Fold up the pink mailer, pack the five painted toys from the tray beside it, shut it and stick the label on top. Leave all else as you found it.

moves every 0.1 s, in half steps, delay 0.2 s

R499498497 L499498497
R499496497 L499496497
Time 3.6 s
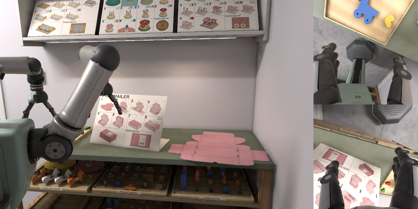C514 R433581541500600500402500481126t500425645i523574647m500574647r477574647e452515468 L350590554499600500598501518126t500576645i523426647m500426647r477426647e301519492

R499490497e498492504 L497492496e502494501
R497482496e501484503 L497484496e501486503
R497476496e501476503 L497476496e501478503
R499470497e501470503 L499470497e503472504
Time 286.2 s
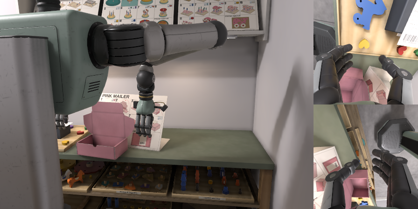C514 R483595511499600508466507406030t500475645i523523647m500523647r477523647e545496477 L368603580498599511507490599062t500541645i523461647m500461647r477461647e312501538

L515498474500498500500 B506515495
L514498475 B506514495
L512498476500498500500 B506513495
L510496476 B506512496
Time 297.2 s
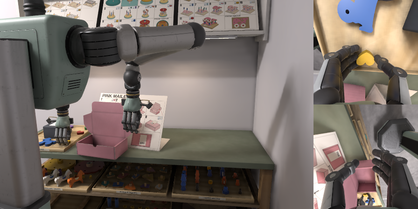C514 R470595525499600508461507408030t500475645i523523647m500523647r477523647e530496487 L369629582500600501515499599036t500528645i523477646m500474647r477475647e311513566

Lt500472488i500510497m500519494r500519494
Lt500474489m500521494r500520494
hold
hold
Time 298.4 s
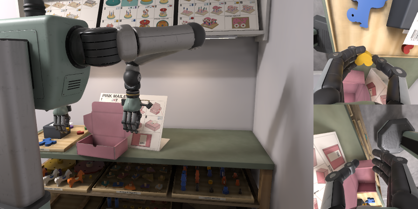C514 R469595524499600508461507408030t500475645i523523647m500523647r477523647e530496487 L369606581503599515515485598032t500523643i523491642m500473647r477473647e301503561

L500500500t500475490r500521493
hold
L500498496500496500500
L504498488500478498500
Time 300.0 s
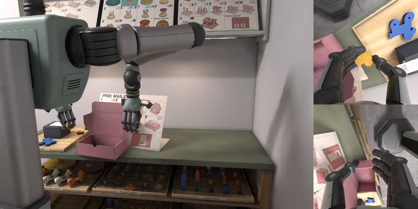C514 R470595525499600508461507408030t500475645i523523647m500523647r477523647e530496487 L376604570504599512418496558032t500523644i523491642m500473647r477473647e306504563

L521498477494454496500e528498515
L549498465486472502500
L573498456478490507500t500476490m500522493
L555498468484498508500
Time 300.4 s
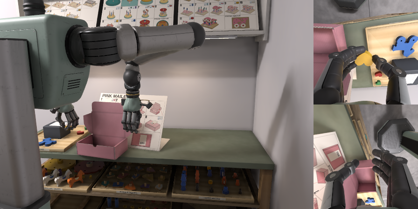C514 R469595525499600508461507408030t500475645i523523647m500523647r477523647e530496487 L382604564503600507406500535032t500523644i523491642m500473647r477473647e313505567

L520498487
hold
hold
hold
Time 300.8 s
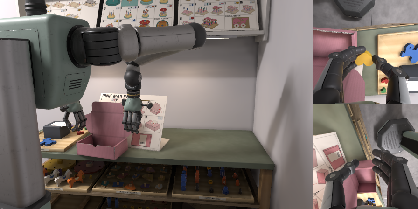C514 R470595525499600508461507408030t500475645i523523647m500523647r477523647e530496487 L390604560499600500406499534032t500523643i523491642m500473647r477473647e323505570

hold
L500500502
hold
L498500500
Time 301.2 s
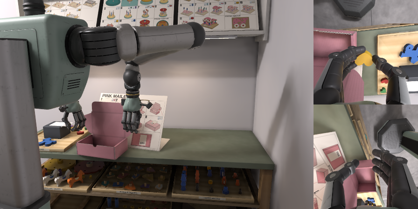C514 R470595525499600508461507408030t500475645i523523647m500523647r477523647e530496487 L389604560500600500406500534032t500523643i523491642m500473647r477473647e322505570

L498500498
hold
hold
L545500483e556486514
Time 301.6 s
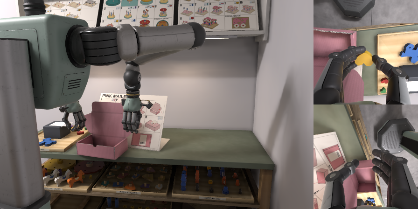C514 R470595525499600508461507408030t500475645i523523647m500523647r477523647e530496487 L389604561500600500406500534032t500523643i523491642m500473647r477473647e322505570

L589502471500502500500t500477491r500522493e609480523
L607502467e619492520
L603504465e612506509
L571510468500488500500e580516502
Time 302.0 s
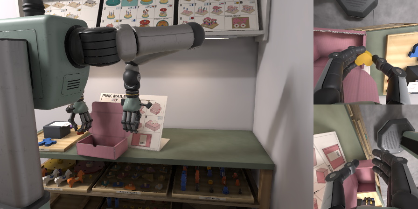C514 R470595525499600508461507408030t500475645i523523647m500523647r477523647e530496487 L404605556500600500406500535032t500523644i523491642m500473647r477474647e340503574

L537514475500474500500e546522499
L513520482500466498500e522522499
L504528484500466498500
L502546490500480498500
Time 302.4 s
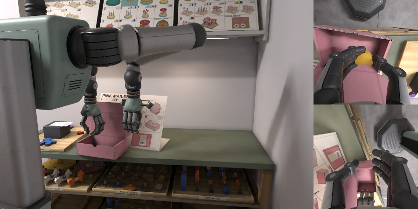C514 R470595524499600508461507408030t500475645i523523647m500523647r477523647e530496487 L416608550499600500402499519032t500523644i523491642m500473647r477474647e353507574

L500568494
L500574498
L500570498
L496556498
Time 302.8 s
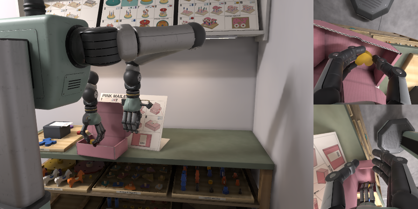C514 R470595525499600508461507408030t500475645i523523647m500523647r477523647e530496487 L416621549500600499400500510032t500523644i523491642m500473647r477474647e355516573

L496536498
L498516498
hold
hold
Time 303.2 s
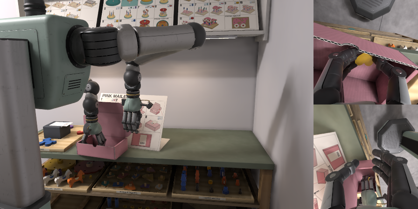C514 R470595525499600508461507408030t500475645i523523647m500523647r477523647e530496487 L416630549500600499401500510032t500524644i523491642m500473647r477474646e356522572

Lt500482494m500517495r500516495
Lt500494499m500506499r500506499
Lt500501500m500499500r500499500
Li500499500
Lt500500499i500498500m500499500r500499500
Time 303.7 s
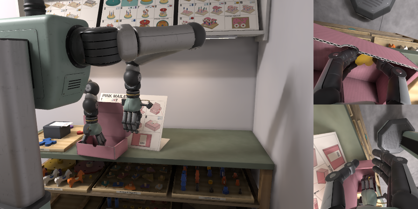C514 R470595525499600508461507408030t500475645i523523647m500523647r477523647e530496487 L416630549500600500400500510034t500525645i523491642m500473647r477474647e356522572

Lm500499500r500499500
Lt500502499i500496500m500497500r500497500
Lt500506500i500489502m500493500r500492500
Lt500512501i500479504m500488500r500488500
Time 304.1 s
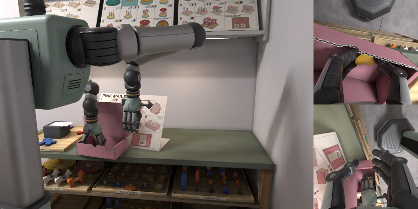C514 R470595525499600508461507408030t500475645i523523647m500523647r477523647e530496487 L416630549500600500400500510038t500527644i523489642m500471647r477472646e356522572

Lt500510501i500480504m500488500r500487500
Lt500506501i500485503m500490500r500490500
Lm500493499r500493500
Lt500501500m500500499
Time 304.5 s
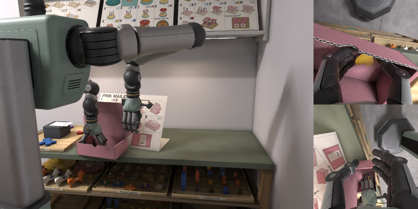C514 R470595525499600508461507408030t500475645i523523647m500523647r477523647e530496487 L416630549500600500400500510058t500536645i523470646m500460647r477461646e356522572

Li500498500m500504500r500499500
Lm500501501r500499500
Lm500503501r500504500
Lm500505500r500505500
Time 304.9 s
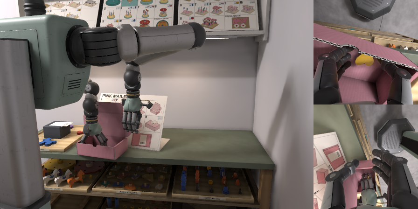C514 R470595525499600508461507408030t500475645i523523647m500523647r477523647e530496487 L416630549500600500400500510060t500537645i523465647m500459646r477457646e356522572

Lr500505500
L498498500m500501500r500501500
Lm500501500r500503500
L498492498m500501500r500503500
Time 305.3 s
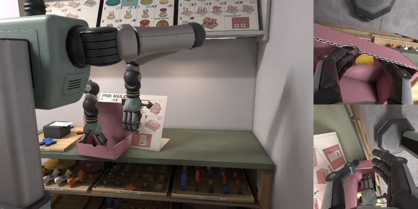C514 R470595525499600508461507408030t500475645i523523647m500523647r477523647e530496487 L416630549500600500401500510057t500538645i523464647m500463647r477461646e356522572

L498470498
L500444498
L500418498
L498404500500502502500
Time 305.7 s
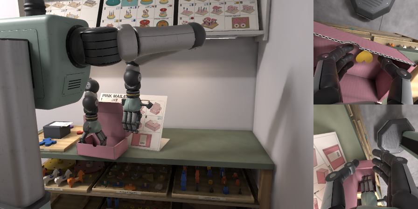C514 R470595525499600508461507408030t500475645i523523647m500523647r477523647e530496487 L416624549500600500400500510056t500538645i523464647m500464647r477463646e355519573

L494418508500518502500e490442506
L486446514500534500500e488436504
L465468521502534500500e470444503
L445480528504526498500
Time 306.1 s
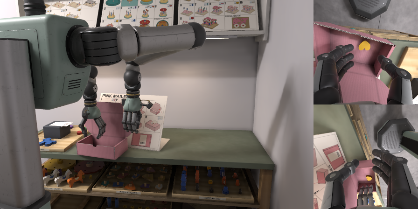C514 R470595524499600508461507408030t500475645i523523647m500523647r477523647e530496487 L415607551500600500403500523056t500538645i523464647m500464647r477464646e352505574

L421488532506514498500
L403494533508506496500
L397496533508502496500
L399496533508500496500
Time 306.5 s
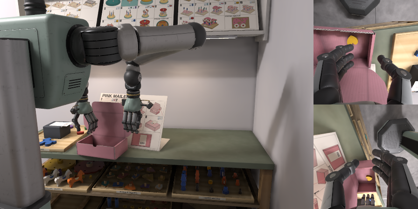C514 R470595525499600508461507408030t500475645i523523647m500523647r477523647e530496487 L396605559502600505407500536056t500538645i523464647m500464647r477464646e334501573

L409496543510506498500
L416498558510514500500
L432498576510528504500
L447500588510542508500
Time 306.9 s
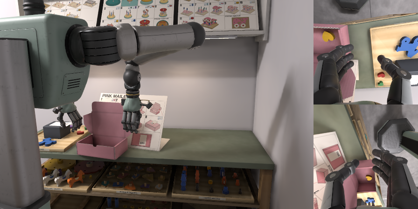C514 R469595525499600508461507408030t500475645i523523647m500523647r477523647e530496487 L378604569504599511409499541056t500538645i523464647m500464647r477464646e309501565

L463500595508548508500
L475498599508548508500
L489498600510550508500
L503498596510550508500e532490517
